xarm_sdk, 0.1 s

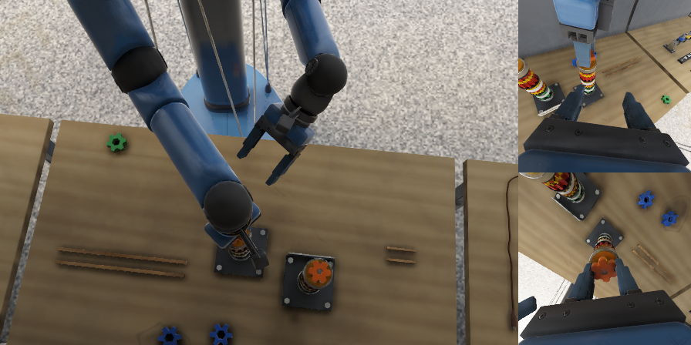R 553 75 255, 0 0 -100, 69 -73 0, 39. L 427 122 289, 55 -56 -62, -71 -70 0, 69. Base. Camera 733 128 1220, -30 0 -95, 2 100 -1
right.set_servo_cartesian([553.3, 74.5, 255.2, 179.9, 0.2, 43.4])
right.set_gripper_position(356)
left.set_servo_cartesian([427.4, 122.4, 289.1, -179.8, -51.8, -45.7])
left.set_gripper_position(627)
base.move(0.0, 0.0, 0.0)

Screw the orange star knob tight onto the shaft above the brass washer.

right.set_servo_cartesian([553.7, 75.5, 255.0, 179.9, 0.1, 42.6])
right.set_gripper_position(555)
left.set_servo_cartesian([427.3, 122.8, 289.0, -179.8, -51.9, -45.6])
base.move(0.1, -0.1, 0.0)
